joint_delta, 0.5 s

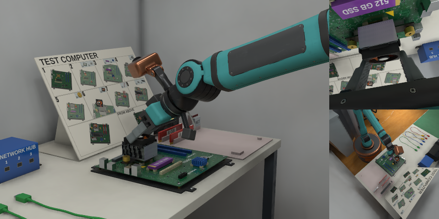R joints -20 -1 112 19 23 -24, 736 273 81, 65 37 -66, -49 87 0, 55. Camera -272 720 388, 87 -45 -22, -46 -89 -1

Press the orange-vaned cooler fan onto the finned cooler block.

R500499496491510509515
